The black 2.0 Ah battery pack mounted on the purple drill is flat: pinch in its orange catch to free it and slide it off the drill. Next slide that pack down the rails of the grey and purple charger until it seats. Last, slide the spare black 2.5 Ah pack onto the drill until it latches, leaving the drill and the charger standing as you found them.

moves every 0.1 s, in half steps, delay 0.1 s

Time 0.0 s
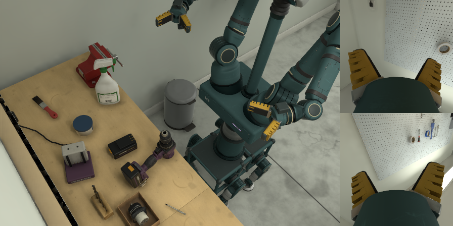C553 R513708516473507404596500473087e606682577 L582719408403507478522497402087e665678486

hold
R500494500 L500494500
R500480500e500482500 L500480500e500482500
R500464500e500464500 L500464500e500464500
R500454500e500454500 L500454500e500454500
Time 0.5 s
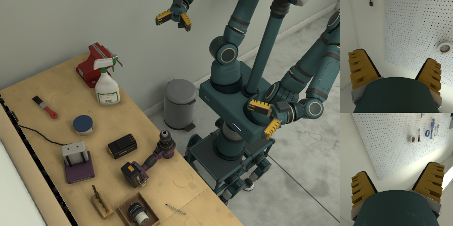C553 R513705516473507404596500473087e607682577 L582716408403507478522497402087e665677486

R500458500e500456500 L500458500e500456500
R500466500e497458500 L500466500e499458496
R500482500e497474500 L500482500e499474496
hold
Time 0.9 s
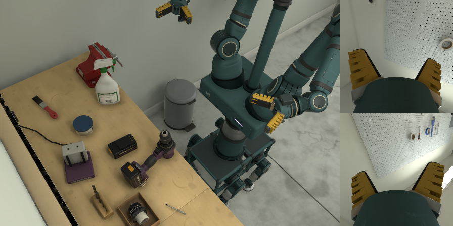C553 R513697516473507404596500473087e606672577 L582707408403507478522497402087e665667486

hold
hold
hold
R488500490514502506500 L497502500492504494477
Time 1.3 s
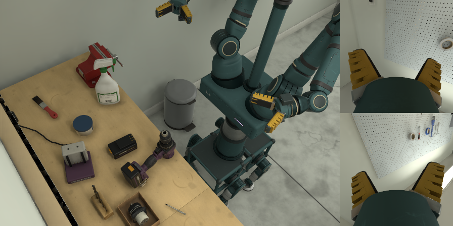C553 R513697516473507404596500473087e606671577 L582708408403507478522497402087e665666486

R472504476529502514500 L493506498482508487500
R457510460543502523500 L482514495472514479500
R446518449553500527500 L472524493468518475500
R440526441558498530500 L461532493464520473500
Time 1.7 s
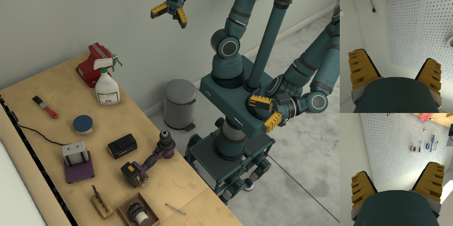C553 R506698510470525408595518474087e603669575 L579709408402515484514481403082e664666483

R438532437560494532500 L452540490461524473500
R437538430560490532500 L445546491460526475500
R436544426561486530500 L441550490461528476500
R435550422560480529500 L437554491463530478500
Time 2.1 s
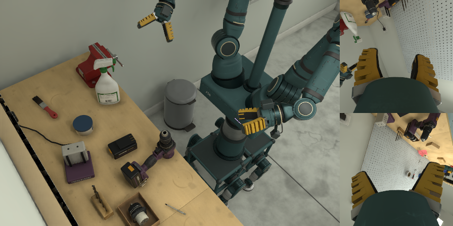C553 R494705497466555424589546493087e589663568 L569718406405530494491455411065e660663471

R435554422559476527500 L435556489464530479500
R441548432547476521500 L442550491469526482500
R454540445536480518500 L452540493476522487500
R463534455529482514500 L461534496479520489500
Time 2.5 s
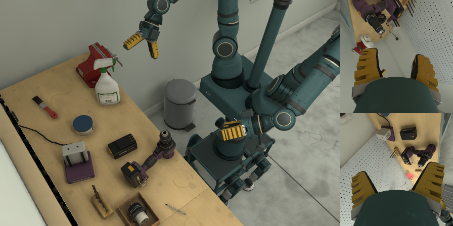C553 R481715481465574442578557526087e566661560 L557729404410543504467438429065e653662454

R465534454528480512500 L462534495479520489500
R456540448529476514500 L454540491476522489500
R451544442531476515500 L448544491476524489500
R448552436533472515500 L441552492475530488500
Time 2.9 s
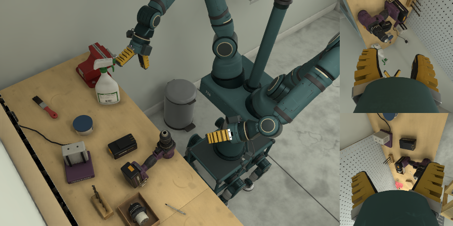C553 R473723471466582453566556550087e543667560 L548737403414551511452431446065e646664442

R444558426535464517500 L435558492472536488500
R439566420536460518500 L427566489469538488500
R435572416536458518500 L421572489469542488500
R438572419533458518500 L421572492472542491500
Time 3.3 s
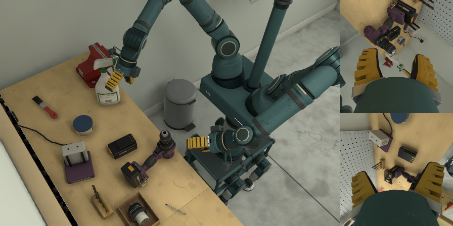C553 R459737453467588467541545580087e513684545 L531751401425562522434428480065e629672422

R439572420530456521500 L422572493472544491500
R440572422529454525500 L424572495475546491500
R439574423527454526500 L422572496476546492500
R439574426527456529500 L425572496478546494500
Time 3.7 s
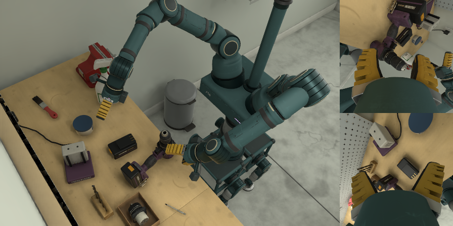C553 R448750439463589475511531594087e503695529 L517765400437571531428431511065e614680413

R437578427530456535500 L425574499477548496500
R441576434531458539500 L431572502480546497500
R447572443528464542500e497564426 L438568506484540498500
R456558459517476542500e500546450 L452556510490528498500
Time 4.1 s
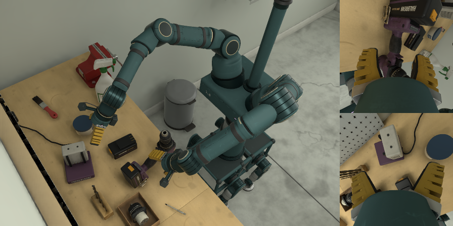C553 R436767424449584480477509597087e500711510 L502780400451578539436437544065e594694407

R467546476503490538500e502526473 L466546513
R479528489495496527500 L478528512
L491512505
hold
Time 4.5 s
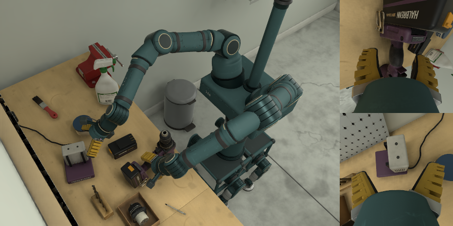C553 R430775419433571478469500595087e500718502 L495788402455579541440439552065e584704406

hold
hold
hold
R480522494 L485522514
R462540489 L474544525
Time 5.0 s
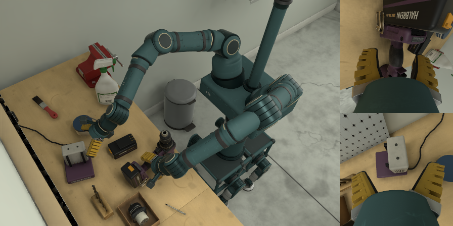C553 R430775419433571478469500595087e500718502 L495788402455579541440439552065e584704406

R455548487 L469552529
R461540487 L472544523
R475526491 L482530519
R485516495499500501460 L490520512500500500460
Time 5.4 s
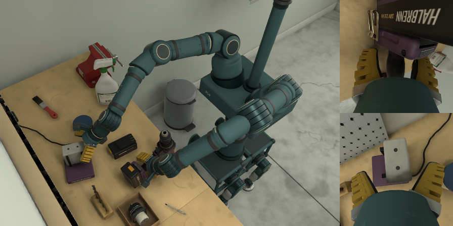C553 R422783417433571478469500595087e499729497 L490797407455579541440439551065e578710407

R490508498499500501460 L496510504500500500460
R497502500500500500460 L499504501500500500460
R500500500500500500460
R500500497500500500460 L497504503501502501460
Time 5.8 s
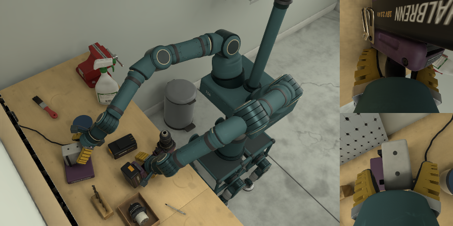C553 R420785416433571478469500595068e499732495 L489799408455580541439439552061e577711407

R497498503501500501490 L499500499501500501462
R499498501503500500490
R499498501503502500490
hold
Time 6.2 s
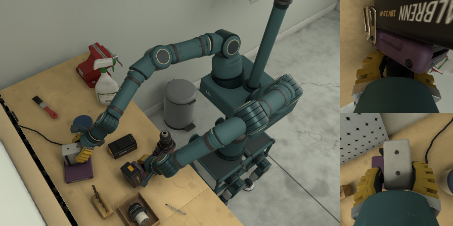C553 R420786416433571477468501595056e499732495 L489800408455579541440439551028e577712407

R501496501 L499494499
R501494501 L499492499
R504490504 L500486500499504501500
R510488510501504501500 L503480503499508501500
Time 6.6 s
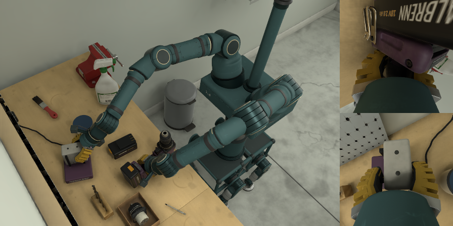C553 R420785416433571478469501595056e499732495 L489800408455579541440439551028e577712407

R521488519501508501500 L505478506500514500500
R532488528499510501500 L510482510501520499500
R540490534499514501500 L512488513501526499500
R541494541500516500500e499456528 L514490515503528497500
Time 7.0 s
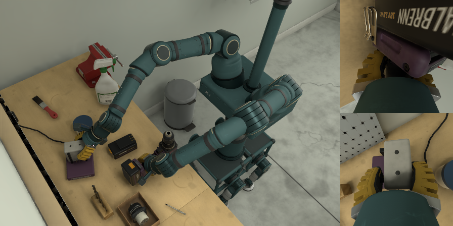C553 R423785419432571481473500596056e499726498 L489798409458579545446439558028e577712407

R541492535500514500500 L512492510502526496500
R536492532500514500500 L512486507500524497500
R526496522499510501500 L511492506500516497500
R517502512 L508500503502508496500
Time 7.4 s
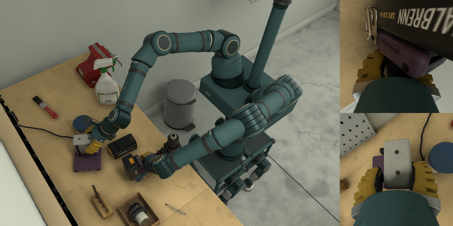C553 R431784426430571489483499599056e499718503 L491798411467579552458439567028e576714406

R508504506 L506506503
R504506502500500500527 L501504501
hold
hold
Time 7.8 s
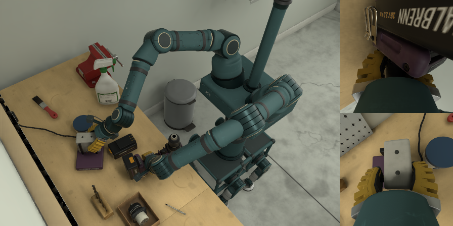C553 R433785428430570489485501599056e499717504 L492799412471579554460439568028e575715407

hold
hold
hold
R503496503
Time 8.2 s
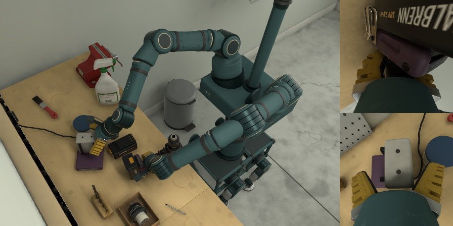C553 R433786428430570490485500599087e499717503 L492799412471579554459439568027e575716406

R517482503 L501504499
R535462505 L500510500
R549430506 L500514500
R552412509 L500516500
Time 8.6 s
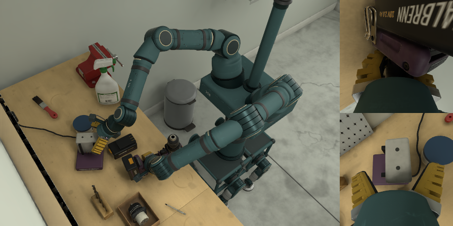C553 R436782429430570490485500599087e501713505 L492800412472579554459439568027e574716407

R535436505 L500516500
R513478502 L500516500
hold
hold
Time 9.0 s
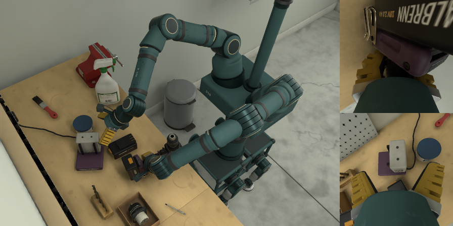C553 R444770430430570490485500599087e504704508 L491800412472580553459440568027e573717407

R499500499
hold
R497500497
hold
R497502497
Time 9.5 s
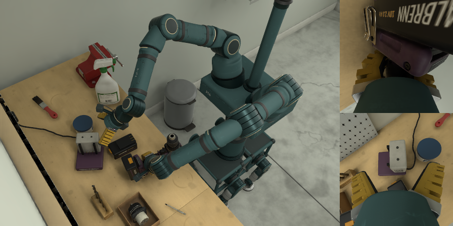C553 R444770430430570490485500599087e504704508 L491800412472580553459440568026e574717407

hold
hold
hold
R502482496500484489469
R505464490499464479500e486490546
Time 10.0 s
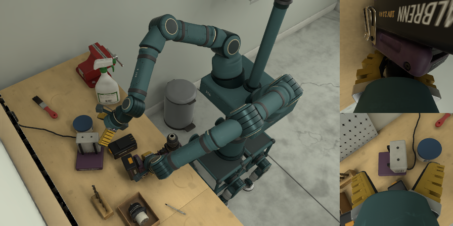C553 R444770429430571489484500599087e504704508 L491800412472580553459440568026e574717407

R510458485497448473500e480496557
R516468479495438472500e473512556
R522476471494434473500e470528547
R524482467490434474500e465546538
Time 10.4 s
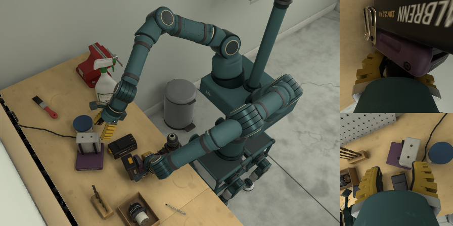C553 R446762426453581466450507586057e501703518 L491800412472580553459440568026e574717407

R527490464485434478500e461560528
R529496464482434481500e460574519
R531500463478434482500
R532506461476436484500
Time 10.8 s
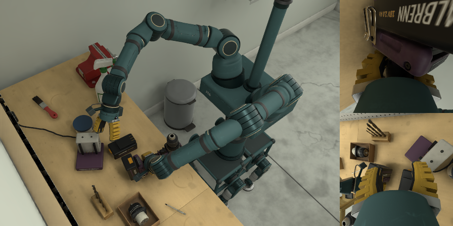C553 R452759419487581443419524553057e493715524 L491800412472580553459440568026e574716407

R532510459472436485500
R534514457468438486500
R534522457464440488500
R537526457462444489500
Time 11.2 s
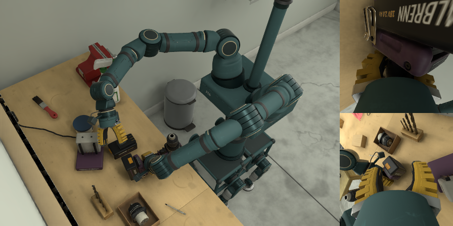C553 R459761411524567430409540507057e489733520 L491800412471580553459440568026e574716407

R538532456461446490500
R535536456462454492500
R529542464473472495500
R524542470
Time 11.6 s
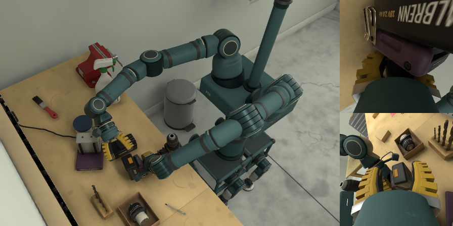C553 R467768403553545428416542464057e492750506 L491800412471580553459440568026e574716407

R512526483
hold
hold
hold
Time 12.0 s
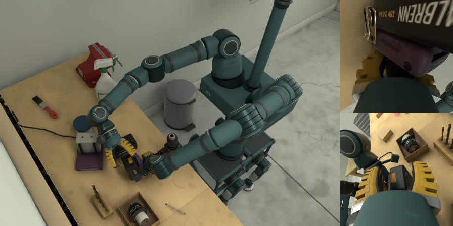C553 R469772400554543428417541462057e494754502 L491800412471580553459440568026e574716407

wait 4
R503516500500498500500 L499518499
R507530499501498501500 L496522498
R506530497
R500520497
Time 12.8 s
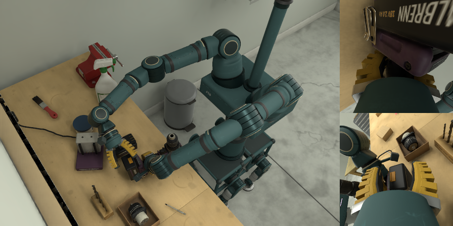C553 R470775400555544429417541461057e494756502 L491800412471580553459440568026e573717407

hold
hold
hold
R494504497501500499460
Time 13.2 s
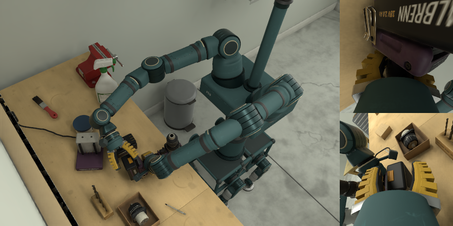C553 R471777400555544429417540461057e494757502 L491800412472580553458440568026e573717407

R494504497501500499460
R497504497500500500460
R499502499500500500460
R494506497500500500461
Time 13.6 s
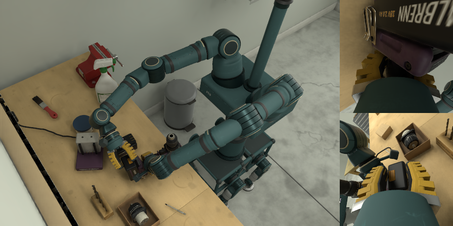C553 R471776400555544429417541461038e494756502 L491800412471580553458440568026e573717407

hold
hold
hold
hold
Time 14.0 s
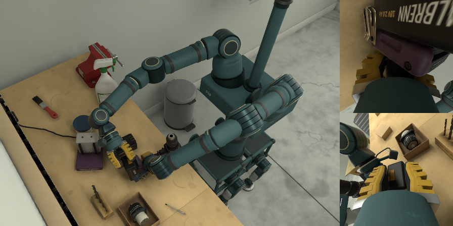C553 R470776400555544429418542462032e494756502 L491800412471580553458440568026e573717407

hold
hold
R503504500 L496522501
R506500503e494508514 L494524500
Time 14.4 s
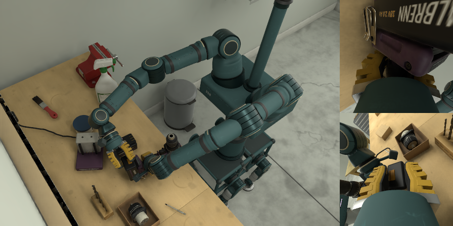C553 R470776400555544429418542462031e494756502 L491800412471580553458440568026e573717407

R507496504
R508494503
R508488503
R510484505
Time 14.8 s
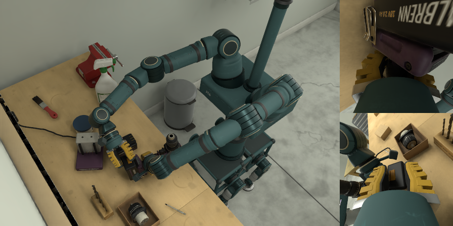C553 R470776401554544428417541463031e493757504 L491800412472580553459440569026e573717407

R510484505
hold
hold
hold
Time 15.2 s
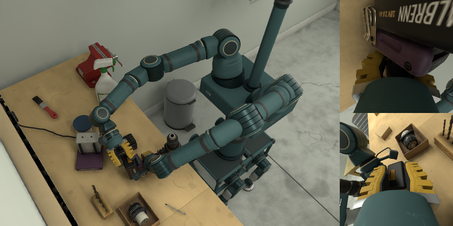C553 R470775401554544428417541463031e493757505 L491800412471580553461440570026e574716407

R507490499 L496528496506498492500
R506492497 L496528496509498486500
R507496496 L496528496510498485500
R509494497
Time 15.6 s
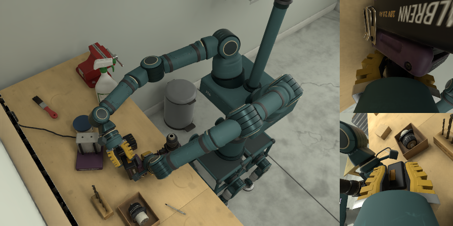C553 R469776401554544429417541463030e493757504 L491800412472580554460440569026e573717407

R509494497
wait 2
R511494498
R513492499
R511486500
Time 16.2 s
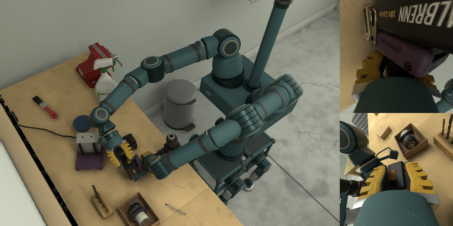C553 R469776401554544428417541463030e493757503 L491800412473580554460440569026e573717407

R511480503
R511478503
hold
hold
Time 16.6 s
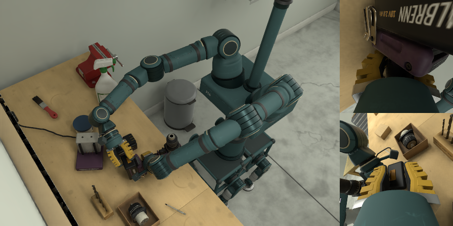C553 R469776401554545428416540463030e493757504 L491800413473580554460440569026e573717407

hold
R510482499
R509486497
R510492496
R509496495499498499500
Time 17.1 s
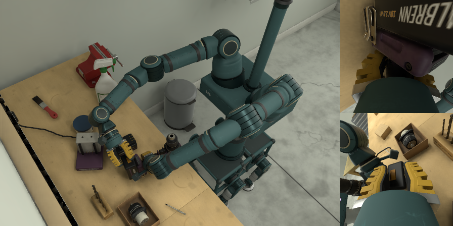C553 R469776401554545429417540462029e493756504 L491800413473580554460440569026e573717407

R510496496
hold
hold
hold
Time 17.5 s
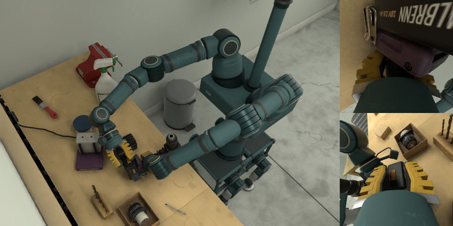C553 R469776401554545428416540463029e493757504 L491800412473580554460440569026e573718407

R511494498
R511484500
R511476503
hold
hold
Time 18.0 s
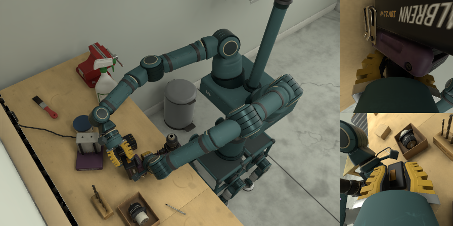C553 R470775401553545428416540463029e492756505 L491800413472580554460440569026e573717407

hold
R510480499
hold
R508480500
R507484499
R507492496
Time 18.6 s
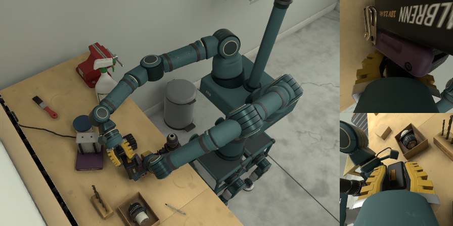C553 R470775401553545428416540463029e492756505 L491800413472580554461439569026e573717407

R510498493 L497526494507496488500
R511498495
hold
hold
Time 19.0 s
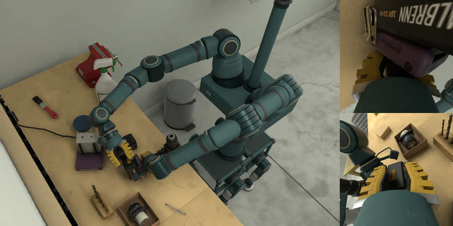C553 R469776401554545428416540463029e493756504 L491800412473580554460440569026e572718407

R510494496 L496528498509498486500
R510488499 L494528500509498483500
R508478500 L494528500510498482500
R507470502
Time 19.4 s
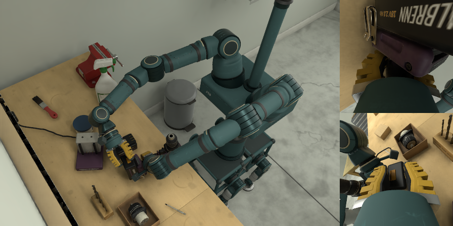C553 R469776401553545428416540463029e493756504 L491800412473580554459440569026e572718408

R507468502
hold
hold
hold
